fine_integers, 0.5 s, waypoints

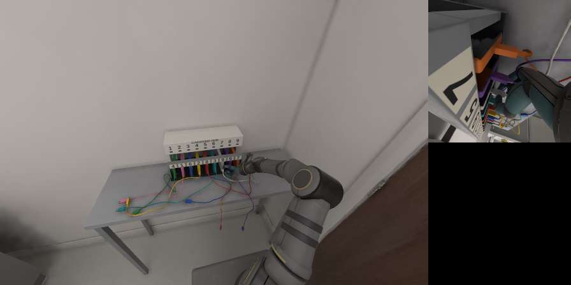R 558 -15 917, 57 82 1, -12 10 -99, 1, tips 10 29 90, 15 48 93, 6 37 53. Base. Camera 24 141 1504, 79 -17 -59, -21 -98 0
55841,-1454,91686,-14526,5907,-3565,93,1020,2929,9013,1517,4819,9252,556,3746,5287,0,0,0

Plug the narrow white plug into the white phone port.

56017,-1811,91699,-14540,5930,-3605,0,1474,3773,8664,1744,3765,8640,558,3749,5277,11,-7,0
